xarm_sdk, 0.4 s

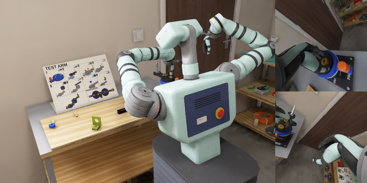R 342 -361 320, 0 0 -100, 91 -41 0, 33, tips 13 16 105, 18 62 106, 3 62 106. L 481 -215 170, -1 -3 -100, -77 63 -2, 32, tips 12 -17 105, 20 -62 106, 6 -62 105. Base. Camera -638 628 692, 80 -43 -41, -49 -87 -5
right.set_servo_cartesian([342.5, -360.8, 320.0, 179.8, 0.1, 65.6])
right.set_gripper_position(352)
right.move_thumb(12.9, 16.2, 104.6)
right.move_index(17.5, 62.2, 105.6)
right.move_middle(3.1, 62.2, 105.6)
left.set_servo_cartesian([481.3, -214.5, 169.7, -179.0, -1.7, -129.4])
left.set_gripper_position(342)
left.move_thumb(12.3, -16.7, 105.1)
left.move_index(20.3, -61.7, 105.6)
left.move_middle(5.5, -61.7, 105.4)
base.move(0.0, 0.0, 0.0)

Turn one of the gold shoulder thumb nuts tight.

right.set_servo_cartesian([380.4, -321.1, 284.7, 180.2, 0.2, 72.4])
right.set_gripper_position(359)
right.move_thumb(13.1, 15.9, 104.6)
right.move_index(17.5, 62.6, 105.9)
right.move_middle(3.2, 62.4, 105.7)
left.set_servo_cartesian([467.5, -157.5, 198.7, -179.0, -1.6, -127.9])
left.set_gripper_position(346)
left.move_thumb(12.5, -15.9, 105.1)
left.move_middle(5.5, -61.9, 105.4)
base.move(0.0, -0.3, 0.0)
